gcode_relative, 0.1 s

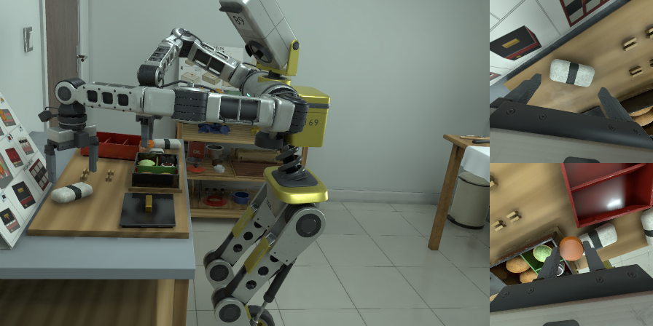R 419 -53 100, 0 0 -100, -25 -97 0, 44. L 604 225 92, 0 0 -100, -72 -69 0, 110. Base. Camera 439 1413 537, -22 -92 -32, -98 20 10

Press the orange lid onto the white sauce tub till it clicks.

T1 G91 G1 X-12.3 Y15.5 Z-1.8 A0.5 B0.0 C2.6 S34.0
